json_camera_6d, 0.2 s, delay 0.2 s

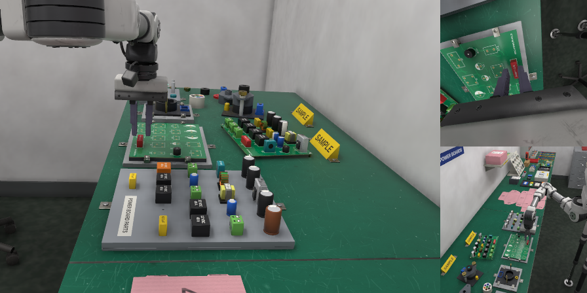R -178 -38 952, -7 94 34, -99 -3 -14, 19. Base. Camera 342, 7 -94 -34
{"arm": {"position": [-0.178, -0.038, 0.952], "rotation": [0.120, 0.344, -0.931, -0.990, -0.026, -0.137], "gripper": 0.019}, "base": [0.000, 0.000, 0.000]}

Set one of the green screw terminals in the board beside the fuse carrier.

{"arm": {"position": [-0.121, -0.014, 0.895], "rotation": [0.119, 0.342, -0.932, -0.990, -0.027, -0.137], "gripper": 0.027}, "base": [0.000, 0.000, 0.000]}
